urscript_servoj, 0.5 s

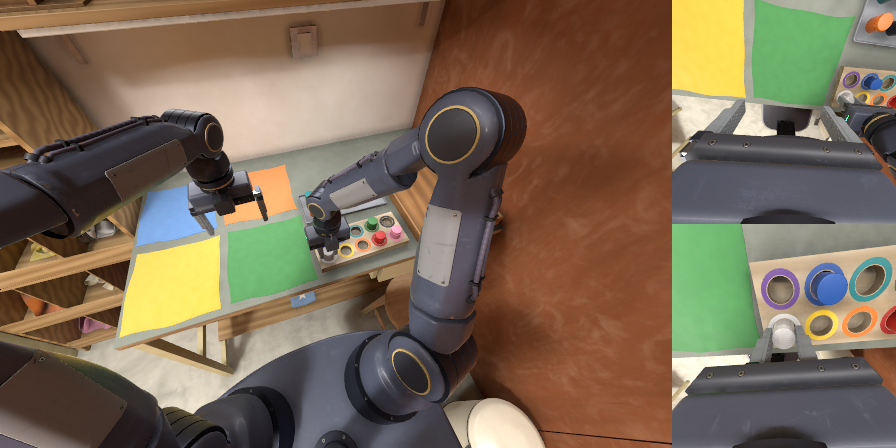R joints -13 31 1 116 -30 42 39, 396 -130 51, 0 0 -100, -1 -100 0, 31. L joints -33 26 -6 89 -16 75 33, 441 67 228, 0 0 -100, 0 -100 0, 110. Torso joints 469. Base. Camera 43 -26 674, 57 -21 -80, -34 -94 0
servoj([-0.2314, 0.5446, 0.0214, 2.0212, -0.5292, 0.7374, 0.6811]) # right
rq_move(183) # right
servoj([-0.5767, 0.4556, -0.1087, 1.5515, -0.2719, 1.3110, 0.5685]) # left
rq_move(0) # left
set_torso([0.469])
set_base([0.000, 0.000, 0.0000])

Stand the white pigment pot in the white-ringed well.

servoj([-0.2306, 0.5462, 0.0205, 2.0220, -0.5296, 0.7355, 0.6809]) # right
rq_move(148) # right
